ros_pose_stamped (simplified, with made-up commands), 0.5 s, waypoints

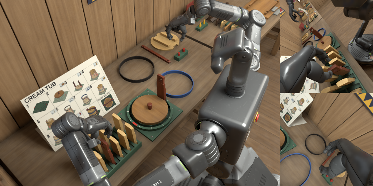R 400 -329 302, 0 0 -100, 99 16 0, 40, tips 15 20 124, 24 74 126, 6 74 125, -10 40 66, -22 39 59. L 391 314 245, 0 -3 -100, 18 98 -3, 28, tips 15 -25 124, 24 -68 125, 6 -68 125, -10 -40 66, -21 -39 59. Base. Camera -66 707 1146, 38 -55 -74, -85 -53 -4
right_pose: {position: {x: 0.4002, y: -0.3294, z: 0.3024}, orientation: {x: 0.647, y: 0.763, z: 0.000, w: 0.001}}
right_gripper: {position: 0.0396}
right_thumb: {thumb_x: 0.0148, thumb_y: 0.0196, thumb_z: 0.1242}
right_index: {index_x: 0.0238, index_y: 0.0744, index_z: 0.1255}
right_middle: {middle_x: 0.0063, middle_y: 0.0740, middle_z: 0.1250}
right_ring: {ring_x: -0.0100, ring_y: 0.0401, ring_z: 0.0661}
right_little: {little_x: -0.0216, little_y: 0.0390, little_z: 0.0593}
left_pose: {position: {x: 0.3915, y: 0.3137, z: 0.2449}, orientation: {x: 0.091, y: 0.996, z: -0.017, w: 0.001}}
left_gripper: {position: 0.0276}
left_thumb: {thumb_x: 0.0147, thumb_y: -0.0255, thumb_z: 0.1241}
left_index: {index_x: 0.0239, index_y: -0.0681, index_z: 0.1248}
left_middle: {middle_x: 0.0058, middle_y: -0.0681, middle_z: 0.1248}
left_ring: {ring_x: -0.0102, ring_y: -0.0400, ring_z: 0.0659}
left_little: {little_x: -0.0213, little_y: -0.0387, little_z: 0.0593}
base: {forward: 0.0000, left: 0.0000, turn_left: 0.000}

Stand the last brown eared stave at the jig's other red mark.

right_pose: {position: {x: 0.4003, y: -0.3299, z: 0.3023}, orientation: {x: 0.647, y: 0.763, z: 0.001, w: 0.000}}
right_thumb: {thumb_x: 0.0148, thumb_y: 0.0190, thumb_z: 0.1242}
right_ring: {ring_x: -0.0101, ring_y: 0.0400, ring_z: 0.0662}
right_little: {little_x: -0.0211, little_y: 0.0390, little_z: 0.0590}
left_pose: {position: {x: 0.3925, y: 0.3113, z: 0.2187}, orientation: {x: 0.087, y: 0.996, z: -0.018, w: -0.003}}
left_gripper: {position: 0.0277}
left_thumb: {thumb_x: 0.0149, thumb_y: -0.0259, thumb_z: 0.1241}
left_index: {index_x: 0.0239, index_y: -0.0673, index_z: 0.1248}
left_ring: {ring_x: -0.0102, ring_y: -0.0400, ring_z: 0.0660}
left_little: {little_x: -0.0210, little_y: -0.0387, little_z: 0.0593}
base: {forward: -0.0002, left: -0.0001, turn_left: 0.000}
